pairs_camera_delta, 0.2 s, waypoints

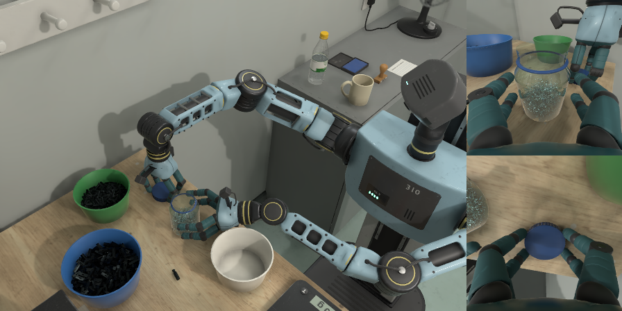R -193 94 1184, -3 71 70, -87 -36 34, 52, tips 19 -33 131, 19 35 131, -19 35 131, -19 -33 131. L -114 150 1089, -98 5 21, 12 -70 71, 90, tips 19 53 131, 19 -53 131, -19 -53 131, -19 53 131. Camera 917, 2 -71 -70

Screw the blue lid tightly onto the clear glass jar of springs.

R: position x=+0 y=-1 z=+0 rotation rx=+0.0 ry=+0.0 rz=-0.1 grip=-19 thumb thumb_x=+0 thumb_y=+21 thumb_z=-6 index index_x=+0 index_y=-30 index_z=-8 middle middle_x=+0 middle_y=-30 middle_z=-8 ring ring_x=+0 ring_y=+27 ring_z=-9 | L: position x=+0 y=+0 z=+0 grip=-1 thumb thumb_x=+0 thumb_y=-2 thumb_z=+0 index index_x=+0 index_y=+2 index_z=+0 middle middle_x=+0 middle_y=+2 middle_z=+0 ring ring_x=+0 ring_y=-3 ring_z=+0
